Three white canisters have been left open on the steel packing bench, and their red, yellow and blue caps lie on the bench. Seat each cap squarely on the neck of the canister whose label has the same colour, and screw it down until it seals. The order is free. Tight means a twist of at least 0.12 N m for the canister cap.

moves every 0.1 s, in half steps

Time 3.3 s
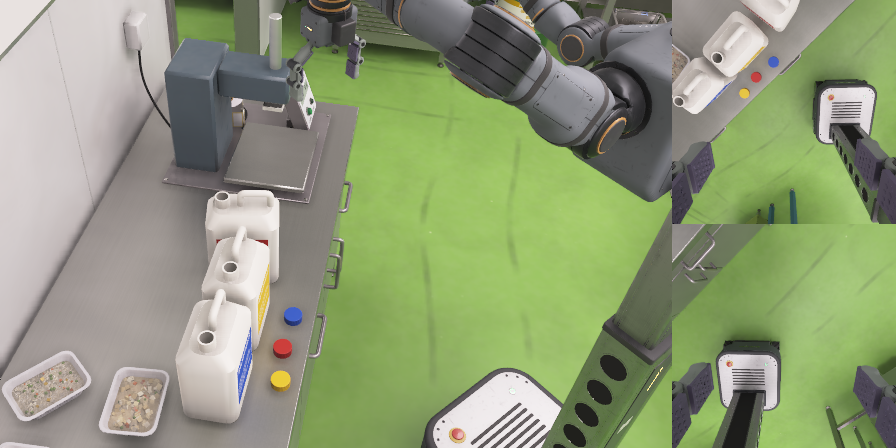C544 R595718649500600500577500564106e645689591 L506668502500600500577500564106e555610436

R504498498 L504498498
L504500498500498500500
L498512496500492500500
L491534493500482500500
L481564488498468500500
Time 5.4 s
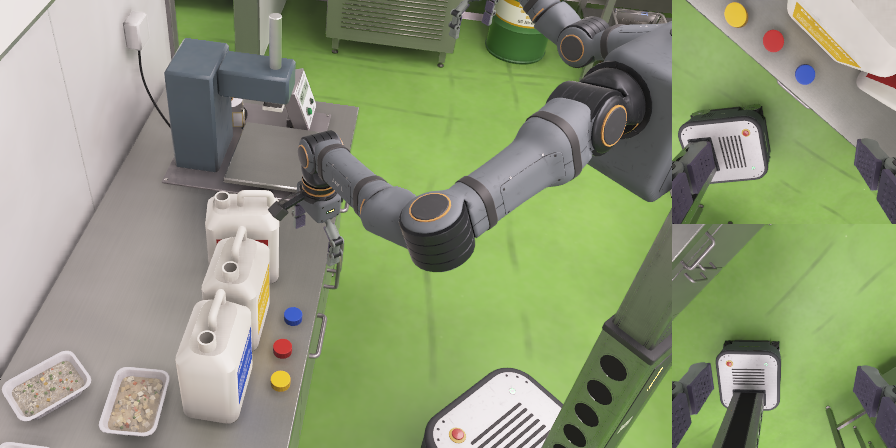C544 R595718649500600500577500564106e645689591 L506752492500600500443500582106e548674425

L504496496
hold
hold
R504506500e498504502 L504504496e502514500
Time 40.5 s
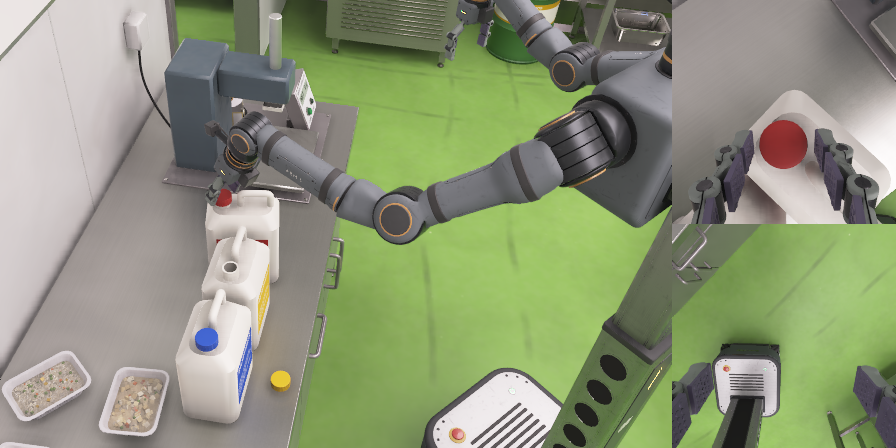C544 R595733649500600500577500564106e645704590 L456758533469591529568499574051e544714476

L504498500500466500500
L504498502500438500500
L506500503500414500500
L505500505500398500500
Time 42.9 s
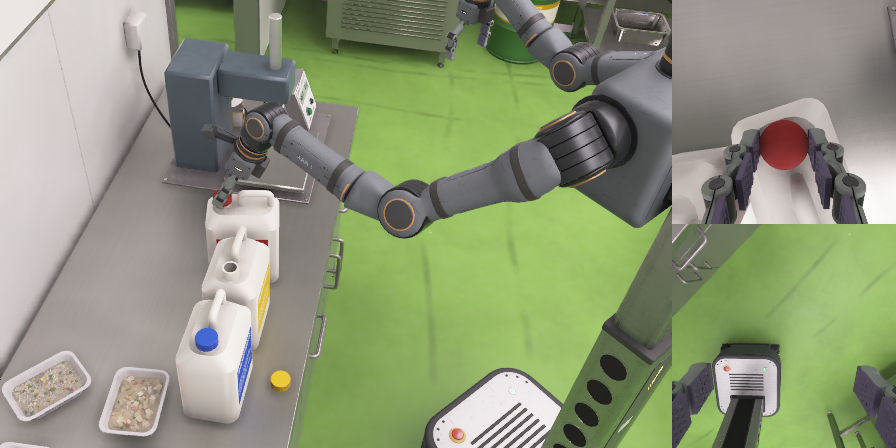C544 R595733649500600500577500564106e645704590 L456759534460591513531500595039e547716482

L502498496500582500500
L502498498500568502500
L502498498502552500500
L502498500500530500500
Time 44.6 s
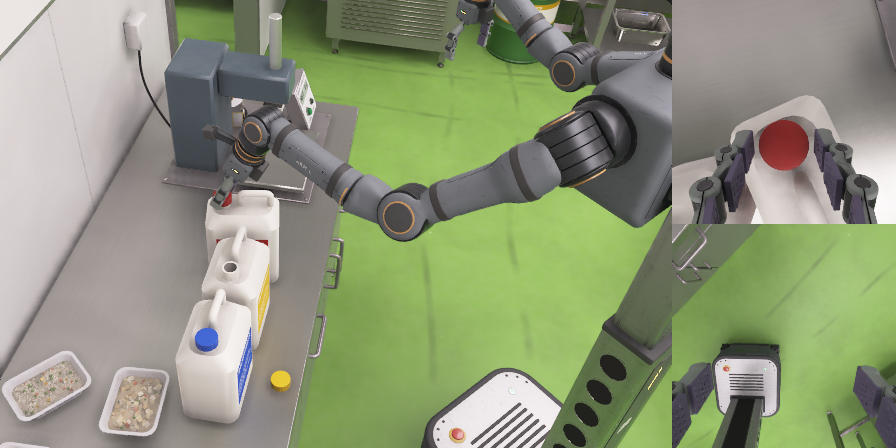C544 R595733649500600500577500564106e645704590 L456759534460591511526500596050e547716482

L504494504500392500500
L504496504500396500500
L504494504500414502500
L504494502498434502485
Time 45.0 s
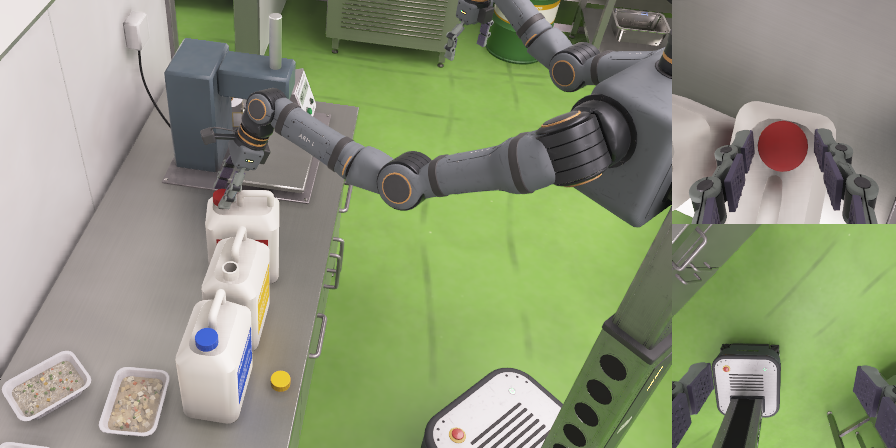C544 R595733649500600500577500564106e645704590 L456759535461591486466499594050e547709496

L506494501498462502500
hold
L506496497500496500500
hold
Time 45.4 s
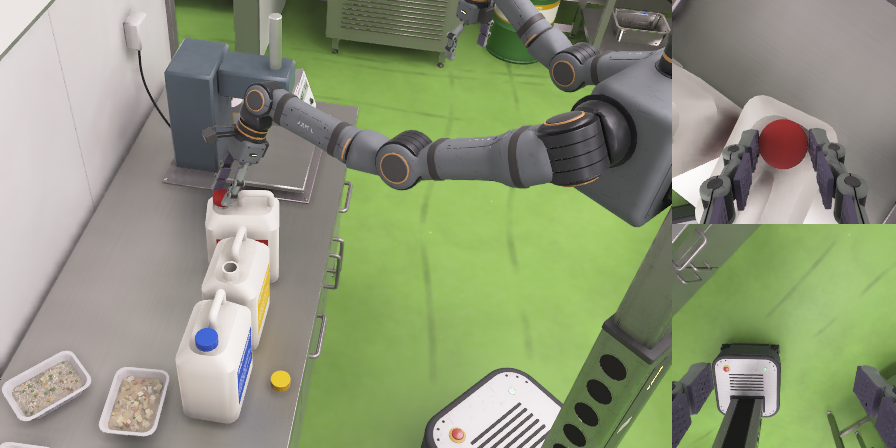C544 R595733649500600500577500564106e645705590 L456759535463590478450500587040e546704501

L502498498502500500500
L502498498502502500500
L502498498502512500495
L502498498502528500500
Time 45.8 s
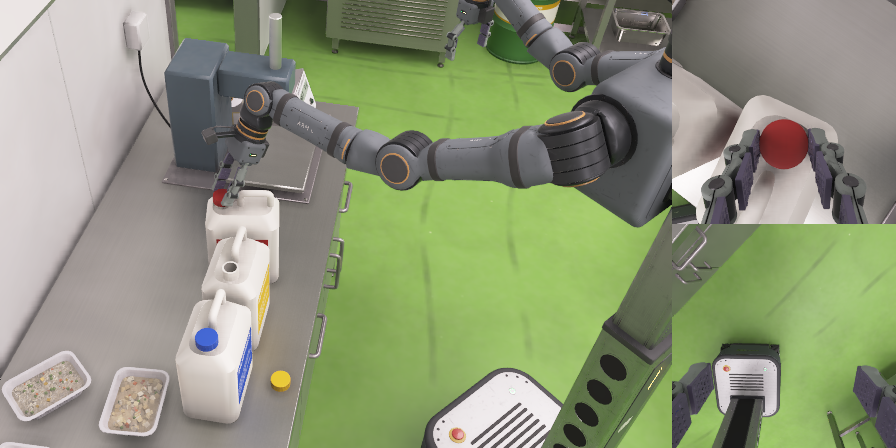C544 R596733649500600500577500564106e645704590 L456759535463591479452500588039e546705501

L502498496502550500500
L502498496502568500500
L502498496502580500500
L502498496502586502500
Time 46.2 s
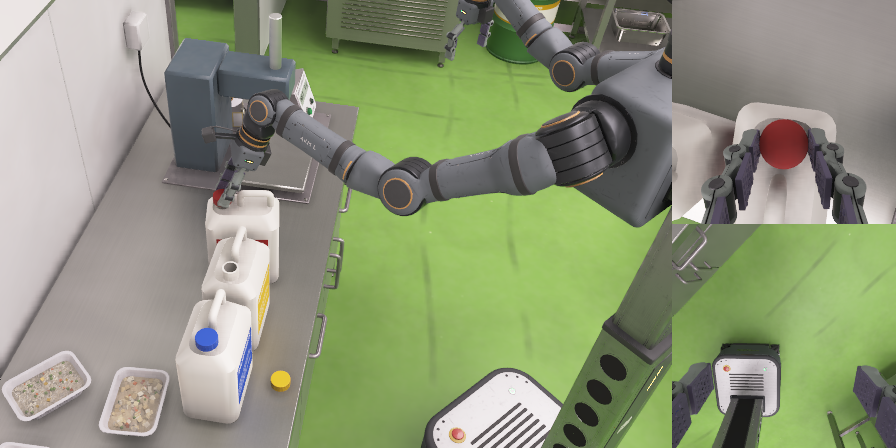C544 R595733649500600500577500564106e645704590 L457759534459591494485500599039e547713491

L502498496502588502500
L502498496502588502500
L502498496502586500500
L500498498502582500500
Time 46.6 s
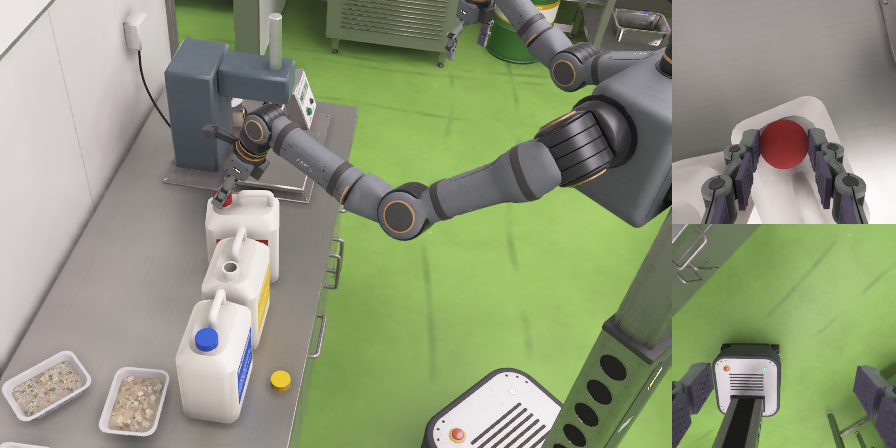C544 R595733649500600500577500564106e645704590 L456759533461591515537500593039e547716480

L502498498500570500500
L502498500502552500500
L502498500502530500500
hold
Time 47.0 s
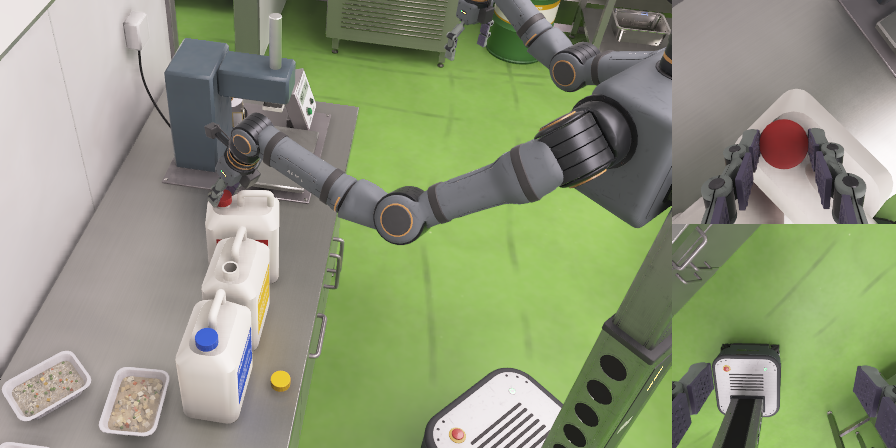C544 R595733649500600500577500564106e645704590 L456759533469591528566500575039e544714476

hold
hold
hold
L504498500502500500511
hold
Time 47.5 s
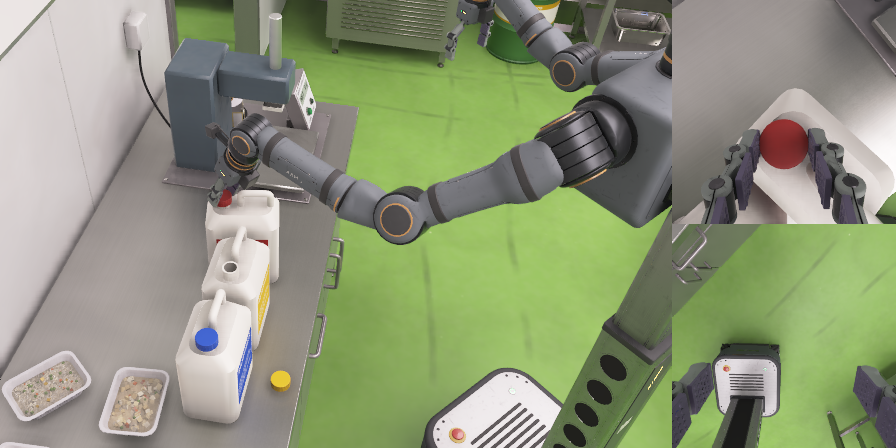C544 R595733649500600500577500564106e645704590 L456759533469591528568500574040e544714476

hold
hold
L504496498500490500500
L504496498500476500500
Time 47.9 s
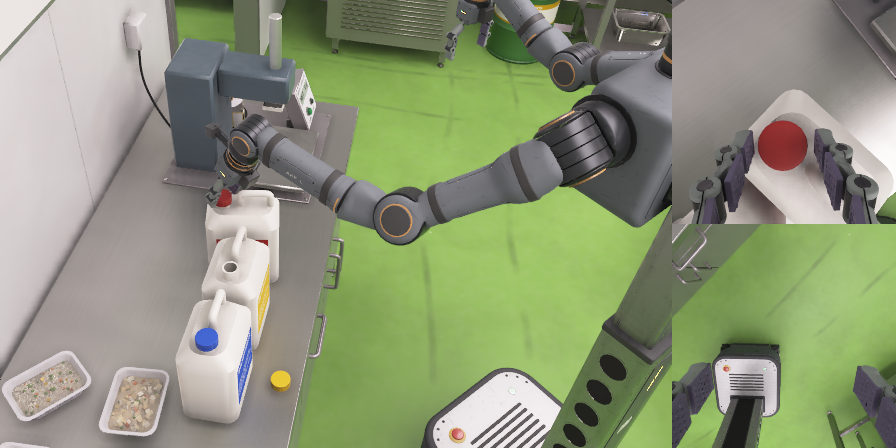C544 R595733649500600500577500564106e645704590 L456759533469591529567500574051e545714476

L504498500500452500500
L504498502500426500500
L505498505500406500500
L505496505500394500500
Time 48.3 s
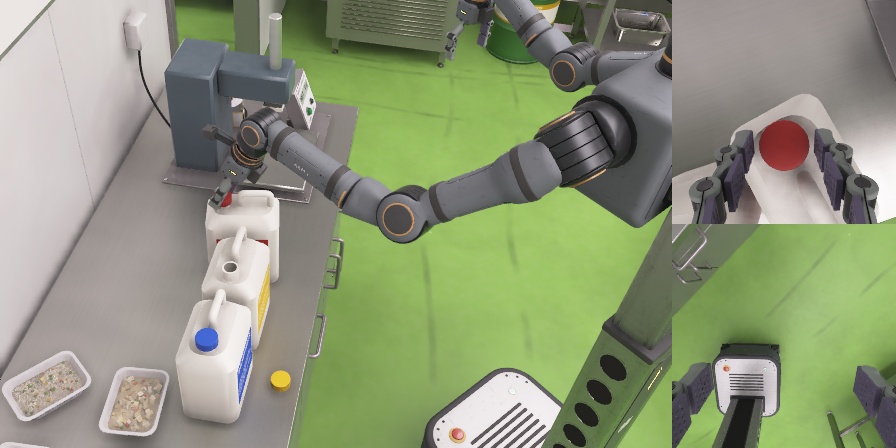C544 R595733649500600500577500564106e645704590 L456759534461591515534499594051e547716480

L504494504500392500500
L504494504498392502500
L504494504498404502500
L504494502498422502500
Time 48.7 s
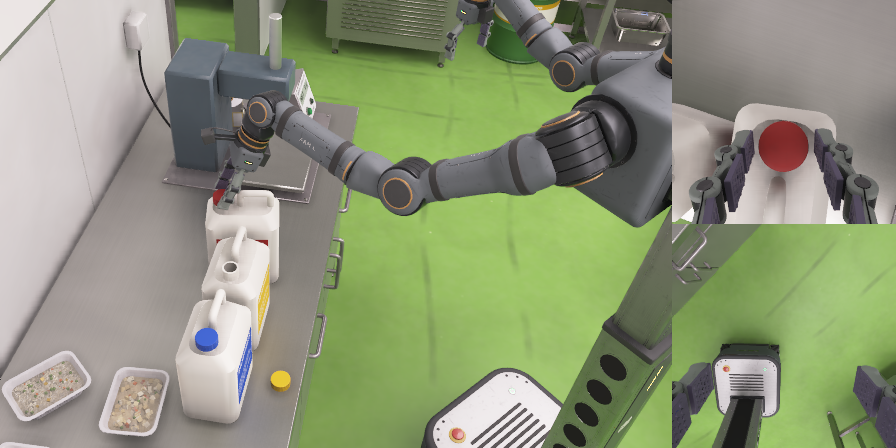C544 R595733649500600500577500564106e645704590 L456759534459591492479499598051e547711495

L504494500500448500485
L506494499500472500500
hold
hold
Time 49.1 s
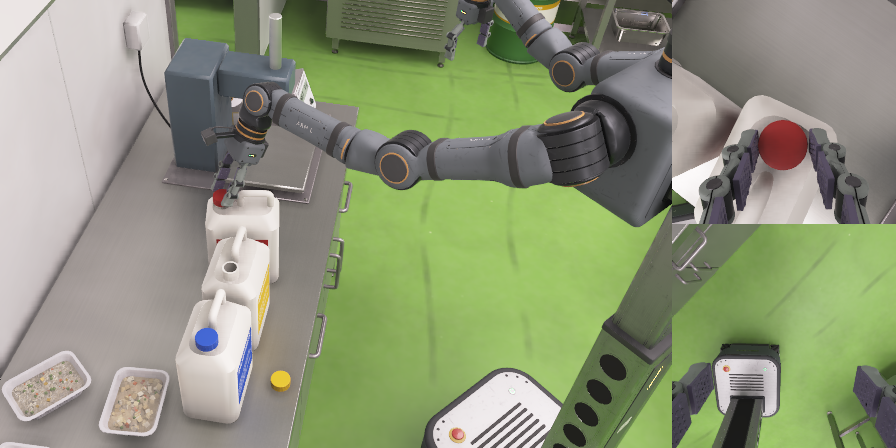C544 R595733649500600500577500564106e645705590 L456759534464591479450500587040e546704501

R502498498
hold
L504498500500508500495
L504498498500520500500
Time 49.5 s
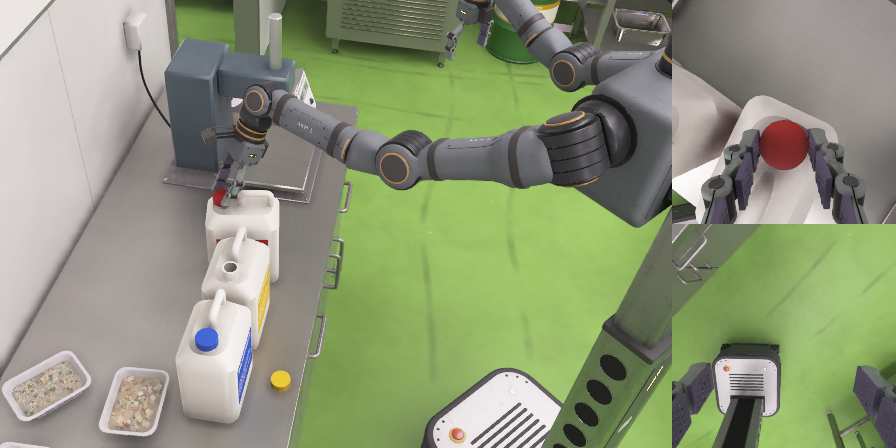C544 R595733649500600500577500564106e645704590 L456759534463591480452500588040e546704501

L504498498500540500500
L504498498500560502500
L504498496502576502500
L504498496500584500500
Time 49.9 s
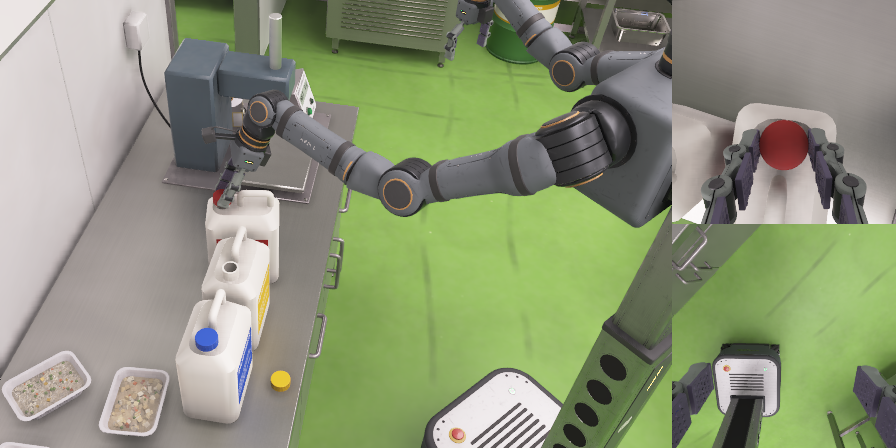C544 R595733649500600500577500564106e645704590 L456759534458591494486500599040e547713493

L504498496500586500500
L502498496500588500500
L502498496500586500500
L502498496500586500500
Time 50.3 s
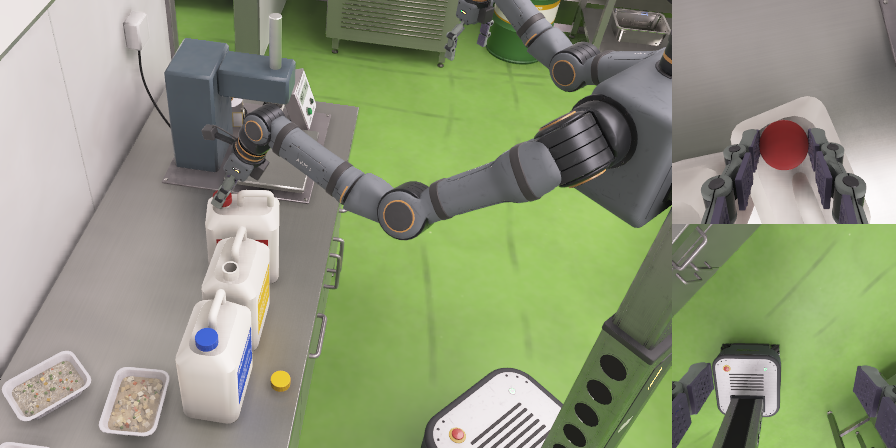C544 R595733649500600500577500564106e645704590 L456759534460591513531500595040e547716481

L502498498502576500500
L502498498502562502500
L502498498500544502500
L504498498
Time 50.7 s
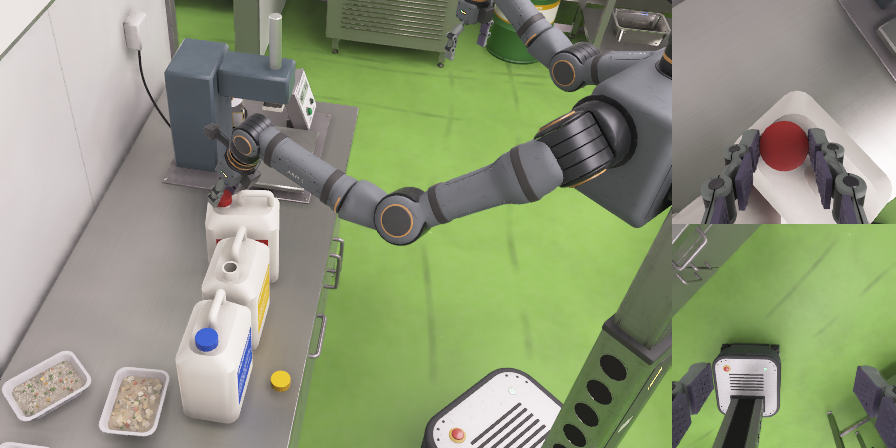C544 R595733649500600500577500564106e645704590 L456759533468590528564499576040e545715476

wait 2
R504498498
hold
L506498499500506500511
hold
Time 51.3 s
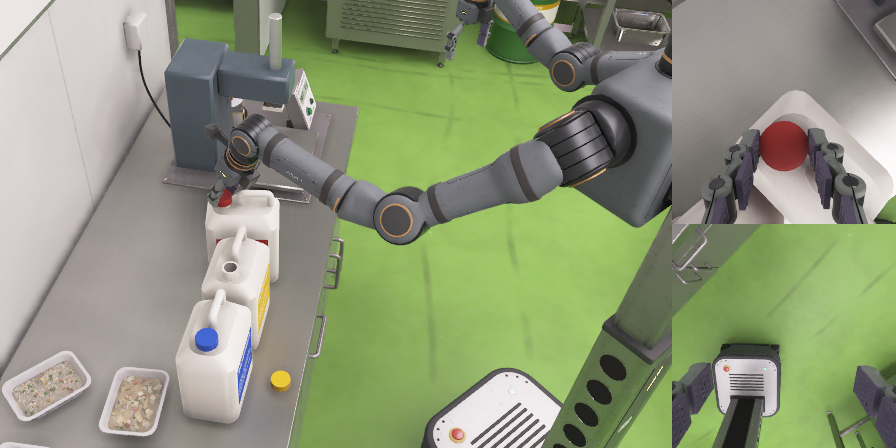C544 R595733649500600500577500564106e645704590 L456759533468590528566499575039e545714476

hold
hold
hold
hold
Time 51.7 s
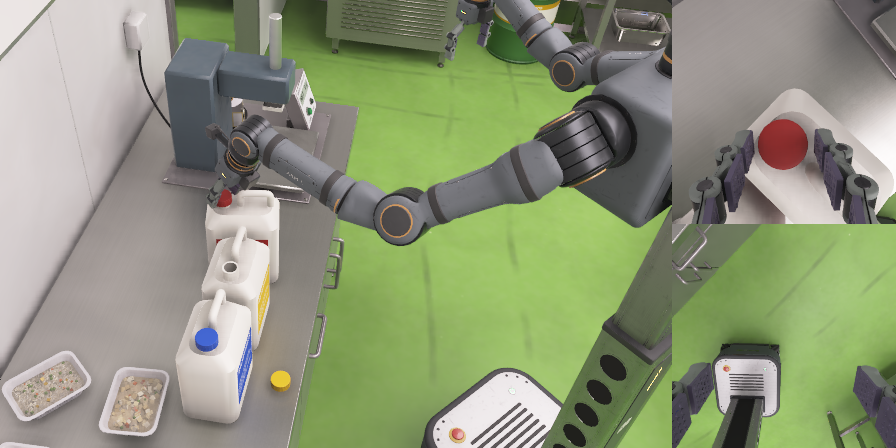C544 R595733649500600500577500564106e645704590 L456759533469591529567499574051e545714476

L502486500
L502472500
L509450489498500498500
L523432473495498493500
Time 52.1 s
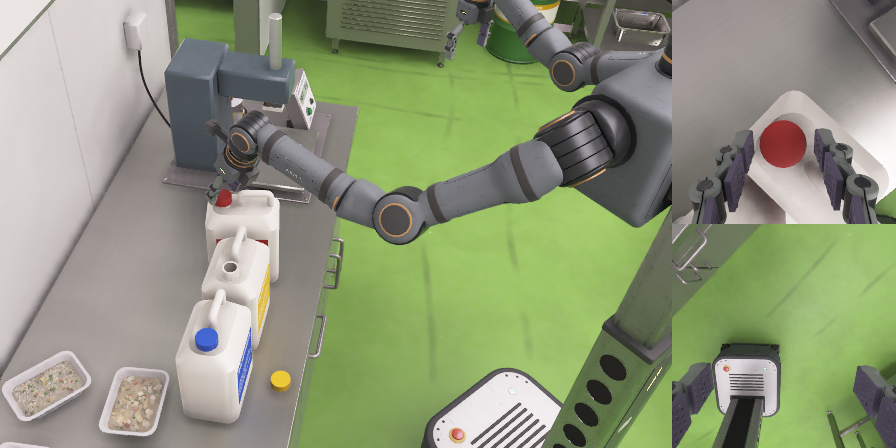C544 R595733649500600500577500564106e645704590 L456756533469591529568499574051e544714475

L543430445489496489500
L566446417484494484500
L583470397478494481511
L592494388472494479500
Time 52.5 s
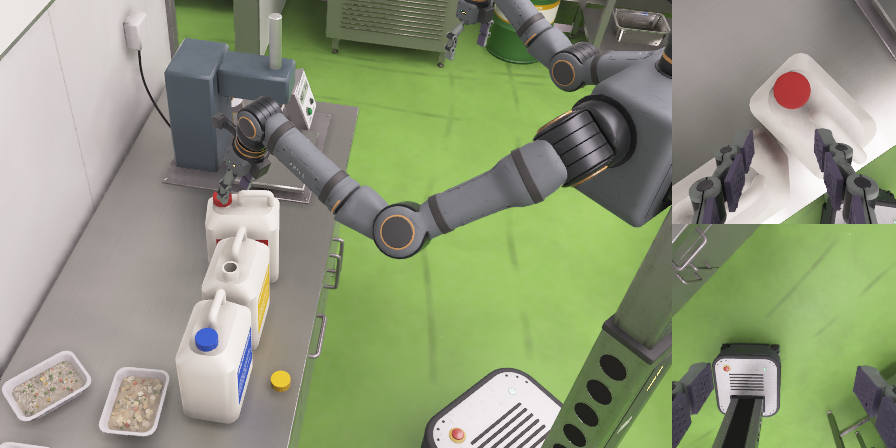C544 R595733649500600500577500564106e645704591 L466746521476595521565500576051e544713463

L592514386468494478500
L592530388468496480500
L589546392468498480500
L585560391470500480500
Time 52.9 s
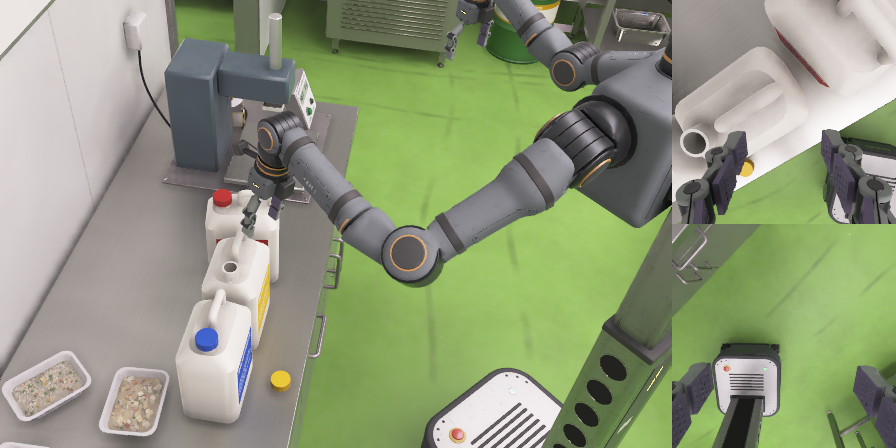C544 R595733649500600500577500564106e645704591 L481751502486599502564507577062e546709444

L577572394474502481500
L566584397480502482500
L554592400486504482500
L542600400494504483500
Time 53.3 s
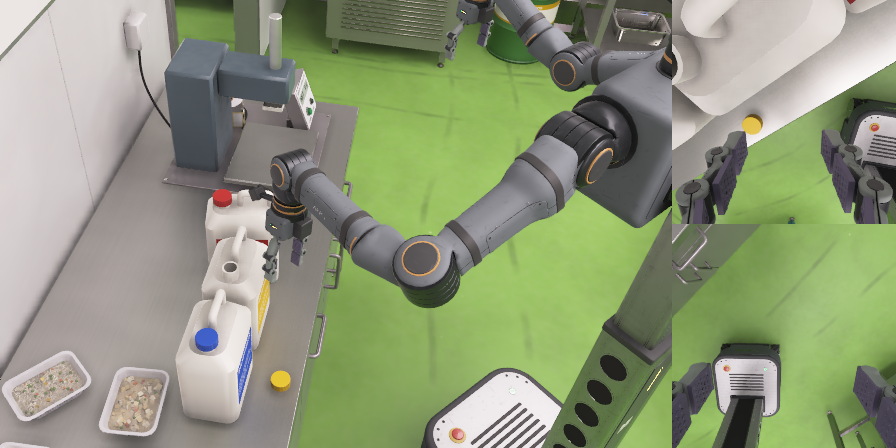C544 R595733649500600500577500564106e645704591 L492765485496599489566511575062e549701431

L527602403500506486500
L513602403507506491500
L499596405513506495500
L491586408514508500500
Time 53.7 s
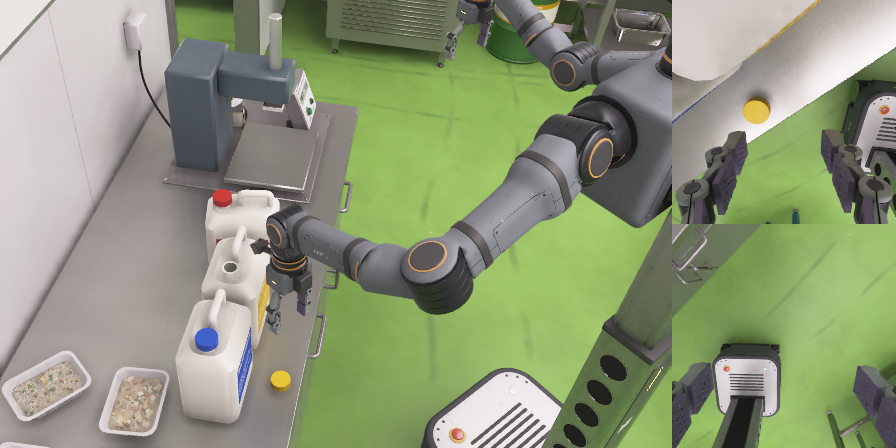C544 R595733649500600500577500564106e645704591 L495784468502600492569504572062e551696424

L489570422514508502500
L491550441512508503500
L494530461508506503500
L498512480504504502500
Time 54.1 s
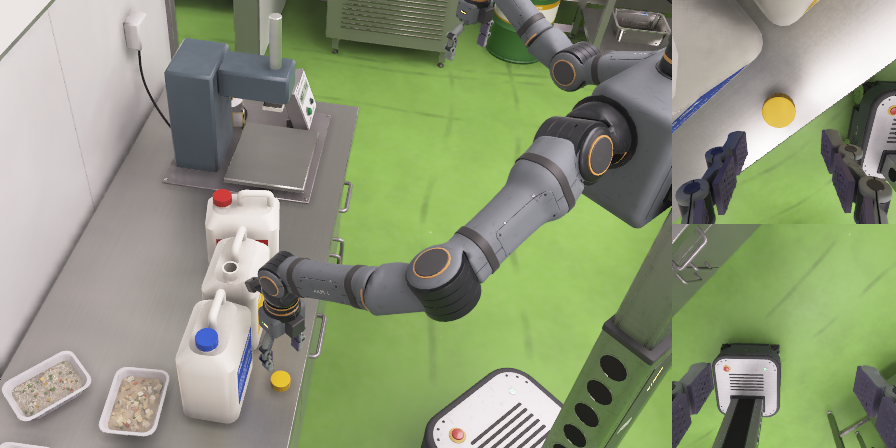C544 R595733649500600500577500564106e645704591 L492794457502600500572499569062e554697422

hold
hold
hold
L502508500500498502500
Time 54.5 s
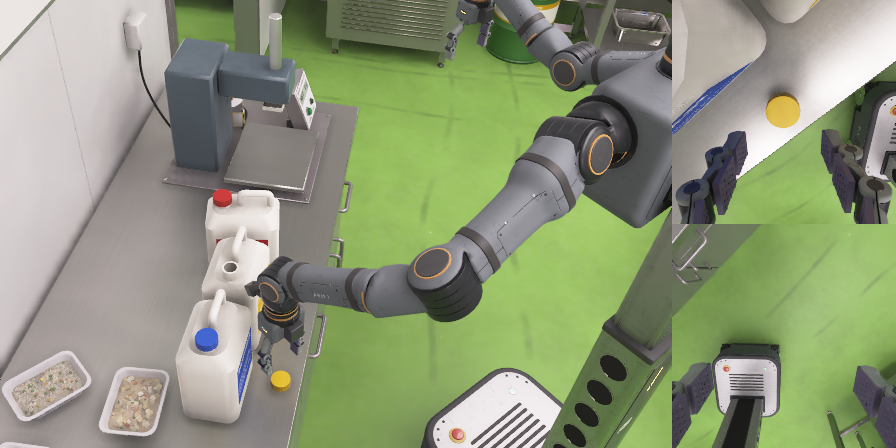C544 R595733649500600500577500564106e645704591 L492795456501600500573499569062e554697422

L502522500
L502544500500496502500
L502560502500496502500
L502570502500496502500
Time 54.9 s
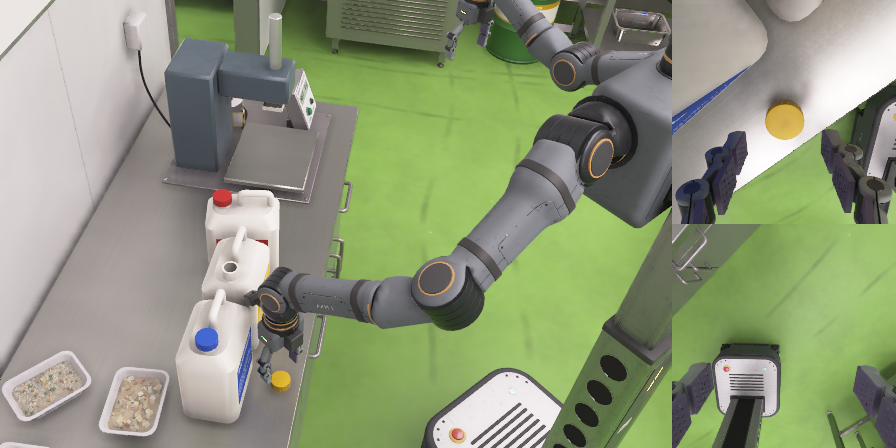C544 R595733649500600500577500564106e645704591 L492803456501600500571499570062e557706425

L504568502
L504556502
L504540500
L504520500
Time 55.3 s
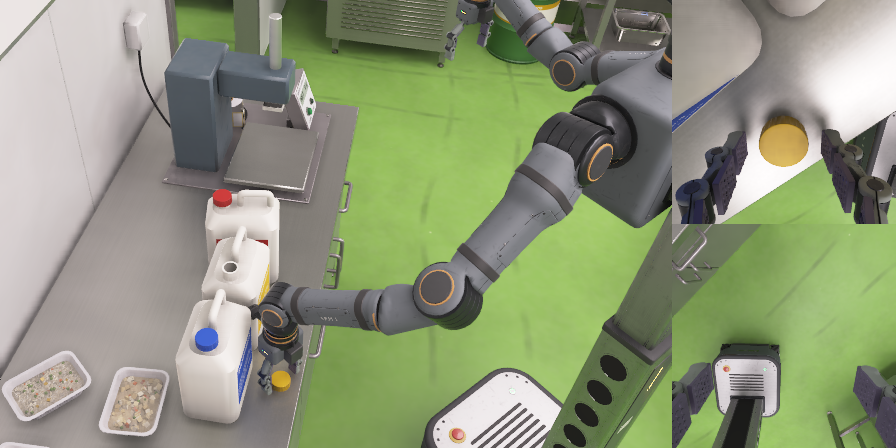C544 R595733649500600500577500564106e645704591 L492813456500600500571500571062e559716433

hold
hold
L502498500500500502460
L502498500500500502460
L502498500500500500460
